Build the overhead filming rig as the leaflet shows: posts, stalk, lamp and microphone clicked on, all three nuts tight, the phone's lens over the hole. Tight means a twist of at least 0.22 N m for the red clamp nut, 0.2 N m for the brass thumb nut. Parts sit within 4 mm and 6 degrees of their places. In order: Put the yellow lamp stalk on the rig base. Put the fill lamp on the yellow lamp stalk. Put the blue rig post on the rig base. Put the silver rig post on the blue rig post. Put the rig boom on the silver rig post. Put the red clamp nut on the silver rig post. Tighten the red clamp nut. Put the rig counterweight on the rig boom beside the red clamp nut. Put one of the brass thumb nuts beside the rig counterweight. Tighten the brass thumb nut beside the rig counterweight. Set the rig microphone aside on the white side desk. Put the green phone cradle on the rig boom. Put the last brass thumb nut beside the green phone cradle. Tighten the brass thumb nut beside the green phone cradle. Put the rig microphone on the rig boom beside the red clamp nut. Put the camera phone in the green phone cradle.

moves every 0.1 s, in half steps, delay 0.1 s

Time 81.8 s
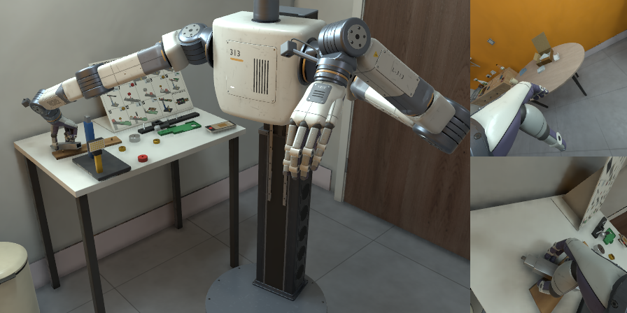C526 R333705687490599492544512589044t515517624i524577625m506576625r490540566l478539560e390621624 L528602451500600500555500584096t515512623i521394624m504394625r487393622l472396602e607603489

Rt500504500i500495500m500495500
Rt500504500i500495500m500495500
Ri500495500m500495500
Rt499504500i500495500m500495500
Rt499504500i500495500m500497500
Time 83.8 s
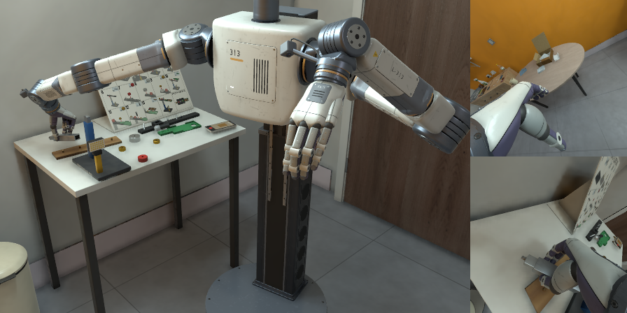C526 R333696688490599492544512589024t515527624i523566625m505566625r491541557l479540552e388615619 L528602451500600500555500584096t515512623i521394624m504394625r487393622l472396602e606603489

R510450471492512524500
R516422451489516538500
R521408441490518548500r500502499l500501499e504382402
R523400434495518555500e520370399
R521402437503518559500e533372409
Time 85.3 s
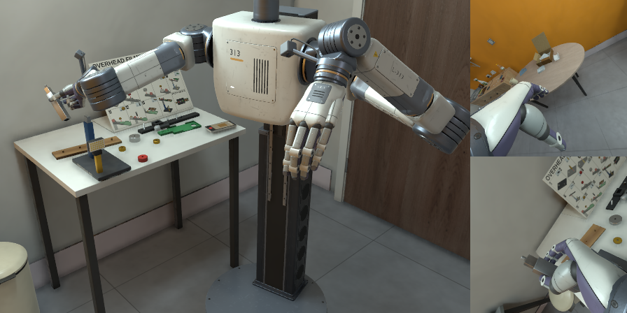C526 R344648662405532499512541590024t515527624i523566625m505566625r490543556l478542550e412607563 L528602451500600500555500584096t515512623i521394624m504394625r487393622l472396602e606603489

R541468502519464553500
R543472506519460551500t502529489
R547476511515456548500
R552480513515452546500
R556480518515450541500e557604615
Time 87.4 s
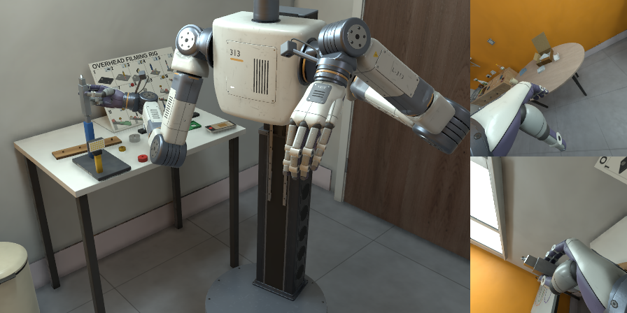C526 R369644664429475434432499573024t515527624i523566625m505566625r490543556l478542550e446671602 L528602451500600500555500584096t515512623i521394624m504394625r487393622l472396602e606603489

R500504500
R499508498
R500510500
R500512500
R500512500
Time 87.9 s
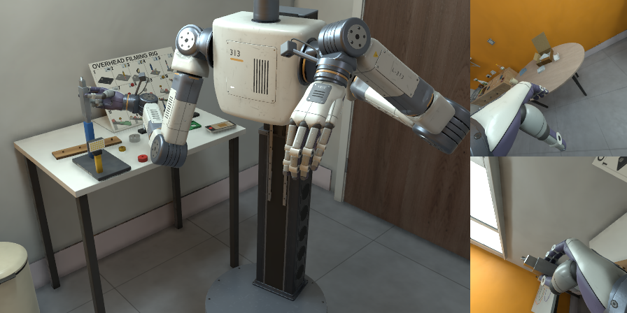C526 R369646664429475434432500573024t514527624i523565625m505566625r490543556l478542550e447671602 L528602451500600500555500584096t515512623i521394624m504394625r487393622l472396602e606603489

R500512500
R500512500
R500512500500498500500
R500512500
R500512500
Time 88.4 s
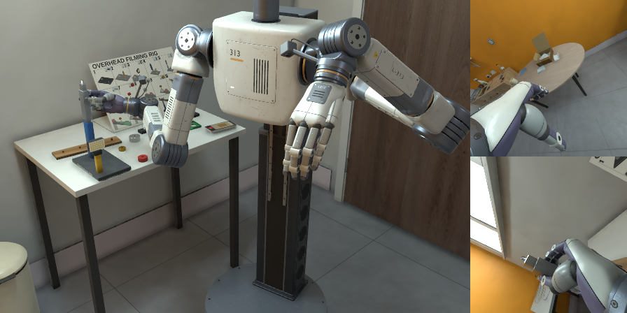C526 R369649664430475433431501572024t514527624i523565625m505566625r490543556l478542550e447671602 L528602451500600500555500584096t515512623i521394624m504394625r487393622l472396602e606603489

R500512500
hold
hold
hold
R500502500t503536485i499481494m500482493
R500506500t505544478i498477491m500478490
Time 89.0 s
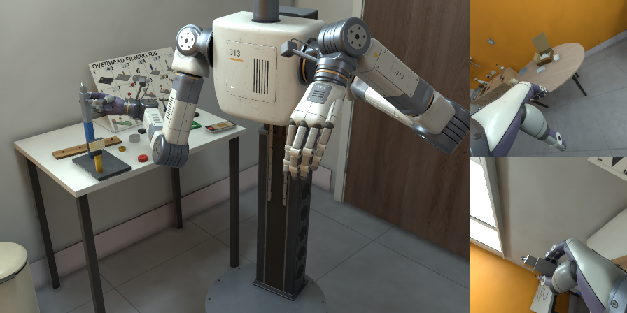C526 R369651664430475433431500572024t514527624i523565625m505566625r490543556l478542550e448672602 L528602451500600500555500584096t515512623i521394624m504394625r487393622l472396602e606603489

R498512501t505545477i497476491m499477489
R498516501t505547476i496475490m498476489
R496520501t505547475m499475488
R496528501i497474489
R496530500t504547475
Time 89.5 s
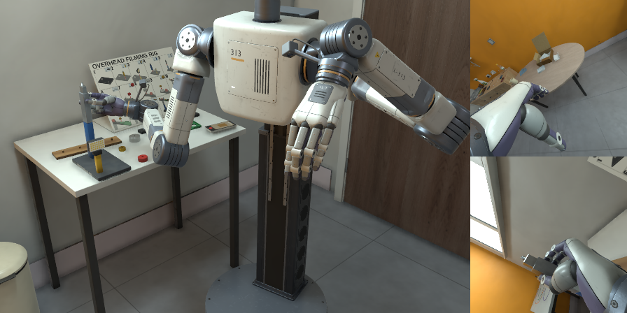C526 R369651665430474433431499573023t517527624i523565625m503565625r490543556l478542550e448671603 L529602451500600500555500584096t515512623i521394624m504394625r487393622l472396602e606603489

R496532500t504547475
R496532501
R496536501
R496536501
hold
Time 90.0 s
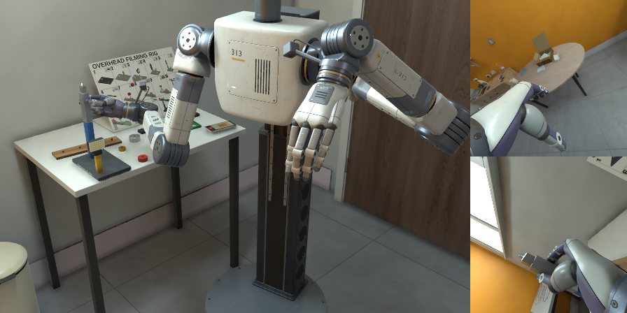C526 R368653665430473433431497573023t522527624i517565625m506565625r490543556l478542550e448672603 L529602451499600500555500584096t515512623i521394624m504394625r487393622l472396602e606603489

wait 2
R496534501
R496538501
R496540501
R496540501
R496540501
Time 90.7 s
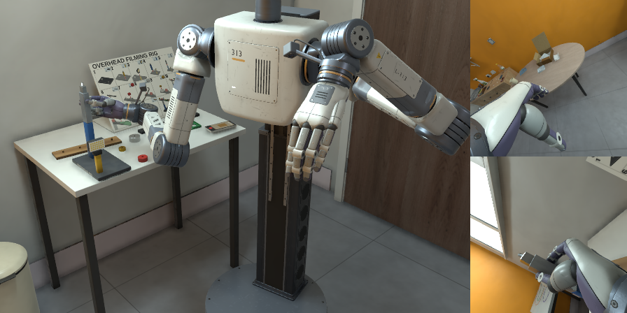C526 R368653665430473434432497573022t525527624i517565625m506565625r490543556l478542550e448672603 L529602451499600500555500584096t515512623i521394624m504394625r487393622l472396602e606603489

hold
R494540502
R494542502
hold
hold
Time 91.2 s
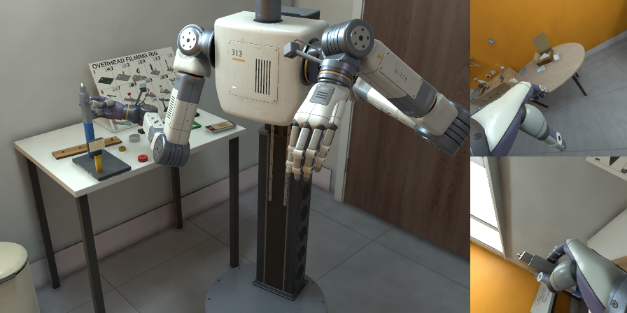C526 R368654664430473434432497573022t526527624i517565625m506565625r490543556l478542550e448672603 L530602451499600500555500584096t515512623i521394624m504394625r487393622l472396602e606603489

hold
R496536501
R496530501
R496524501
R498518501
R499514503
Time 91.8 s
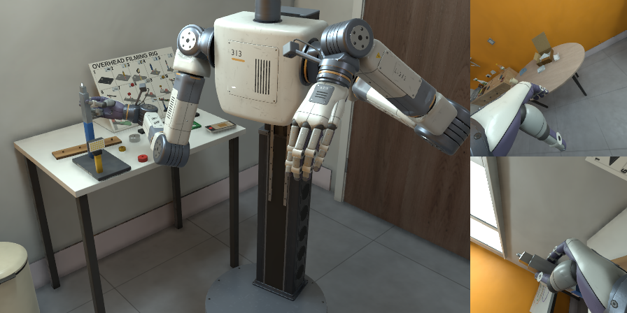C526 R368654664430474434432497573023t526527624i517565625m506564625r490543556l478542550e448672603 L529602451499600500555500584096t515512623i521394624m504394625r487393622l472396602e606603489

R498508501
R500504500
R500500500
R500494500
R500490500
